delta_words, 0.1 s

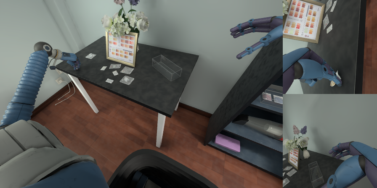R 324 221 408, -77 55 31, 26 -17 95, 116, tips 15 -27 139, 23 111 142, 6 111 142, -11 111 137. L -532 515 739, -16 94 31, -91 -1 -41, 1, tips 16 -24 145, 15 -42 143, 7 -38 71, -9 -36 58. Camera 531, -6 76 65, 100 7 0

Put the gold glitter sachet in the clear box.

R right 0 tipaway 0 L right 2 up 16 close 1t499488500i502513494m500500497r500500500
